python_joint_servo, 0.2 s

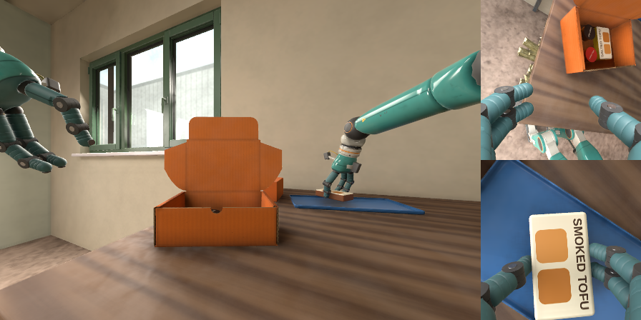R joints 116 56 -99 40 -63 59 -111, 767 -339 43, 37 11 -92, 43 -90 6, 56, tips 0 -37 145, 12 36 147, -12 36 146. L joints 88 119 -52 124 -49 55 -68, 439 281 177, 29 -50 -82, -15 -87 47, 60, tips 0 40 145, 12 -38 147, -12 -38 146. Torso joints 366. Base. Head 0 0. Camera 183 0 160, 100 0 0, 0 -100 0
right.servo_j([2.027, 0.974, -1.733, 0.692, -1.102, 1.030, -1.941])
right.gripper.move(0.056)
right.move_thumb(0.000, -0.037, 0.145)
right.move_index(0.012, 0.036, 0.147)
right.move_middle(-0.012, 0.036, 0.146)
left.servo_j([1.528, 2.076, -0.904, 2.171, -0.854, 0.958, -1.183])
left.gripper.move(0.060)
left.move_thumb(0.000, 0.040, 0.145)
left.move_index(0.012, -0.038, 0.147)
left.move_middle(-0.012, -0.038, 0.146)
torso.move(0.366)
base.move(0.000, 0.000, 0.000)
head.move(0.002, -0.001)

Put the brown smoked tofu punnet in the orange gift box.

right.servo_j([2.071, 0.984, -1.727, 0.686, -1.108, 1.082, -1.941])
right.gripper.move(0.041)
right.move_thumb(0.000, -0.028, 0.144)
right.move_index(0.012, 0.029, 0.146)
right.move_middle(-0.012, 0.029, 0.145)
left.gripper.move(0.061)
